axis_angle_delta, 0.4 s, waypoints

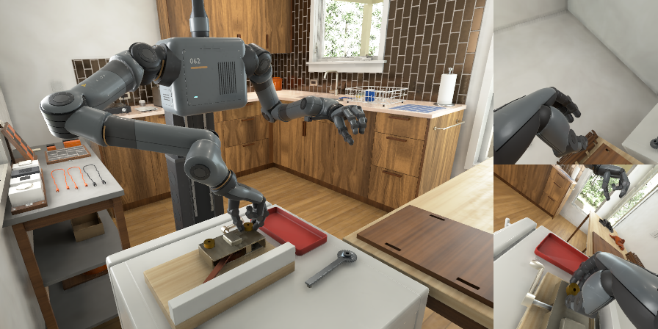R 487 -133 80, 3 0 -100, 18 98 0, 18, tips 18 29 123, 25 65 125, 6 63 124, -13 42 57. L 508 250 253, 70 -30 -65, -60 25 -76, 36, tips 17 -21 124, 26 -73 125, 6 -73 124, -13 -40 67. Camera 1046 -507 482, -78 53 -33, 57 82 -4

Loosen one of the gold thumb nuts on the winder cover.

right position: 0.0 -0.1 0.0; rotation: -0.02 0.01 1.00 48.1; gripper: 0.2; thumb: 0.2 2.4 -0.8; index: -0.2 -1.8 -0.6; middle: 0.0 -1.0 -0.4; ring: 0.0 0.1 0.0
left position: 0.0 -0.1 0.0; rotation: 0.52 0.23 -0.82 0.1; gripper: 3.6; thumb: 0.0 -0.1 0.0; index: 0.0 0.0 0.0; middle: 0.0 -0.1 0.0; ring: 0.0 0.0 0.0
